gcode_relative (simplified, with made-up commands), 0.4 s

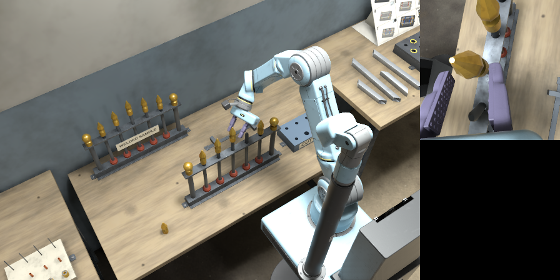R 490 135 308, -24 67 -70, 94 34 0, 39. Base. Camera -380 672 1562, 55 -28 -79, -52 -85 -6

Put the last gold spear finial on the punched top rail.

G91 G1 X-3.8 Y41.0 Z29.0 A-2.3 B-0.7 C-2.4 S43.1
